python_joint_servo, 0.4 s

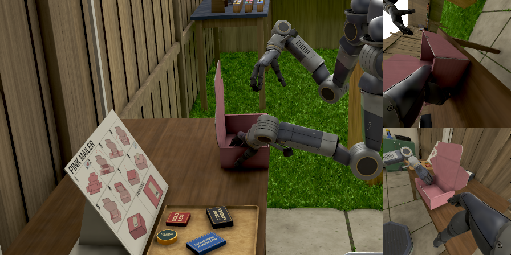R joints 56 35 -25 101 74 -115 -21, 397 -265 953, -20 38 -90, 78 62 9, 96, tips 15 -12 123, 21 106 124, 4 107 125, -13 107 122, -28 104 102. L joints 20 13 -19 95 49 -77 -105, 503 97 804, 58 -11 -81, 8 99 -7, 5, tips 13 -40 123, 21 -60 125, 5 -59 124, -13 -58 121, -28 -58 109. Torso joints 544. Base. Camera 358 1822 1595, 16 -92 -36, -99 -14 -7
right.servo_j([0.984, 0.619, -0.432, 1.760, 1.300, -2.014, -0.362])
right.gripper.move(0.096)
right.move_thumb(0.015, -0.012, 0.123)
right.move_index(0.021, 0.106, 0.124)
right.move_middle(0.004, 0.107, 0.125)
right.move_ring(-0.013, 0.107, 0.122)
right.move_little(-0.028, 0.104, 0.102)
left.servo_j([0.346, 0.218, -0.325, 1.655, 0.853, -1.351, -1.825])
left.gripper.move(0.005)
left.move_thumb(0.013, -0.040, 0.123)
left.move_index(0.021, -0.060, 0.125)
left.move_middle(0.005, -0.059, 0.124)
left.move_ring(-0.013, -0.058, 0.121)
left.move_little(-0.028, -0.058, 0.109)
torso.move(0.544)
base.move(0.000, 0.000, 0.000)

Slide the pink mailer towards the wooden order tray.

right.servo_j([0.988, 0.619, -0.430, 1.756, 1.302, -2.017, -0.368])
right.move_thumb(0.016, -0.012, 0.123)
right.move_index(0.021, 0.106, 0.125)
left.servo_j([0.345, 0.214, -0.326, 1.656, 0.853, -1.343, -1.835])
left.gripper.move(0.000)
left.move_thumb(0.013, -0.057, 0.117)
left.move_index(0.021, -0.050, 0.121)
left.move_middle(0.005, -0.054, 0.122)
left.move_ring(-0.013, -0.057, 0.120)
base.move(0.032, 0.108, 0.000)
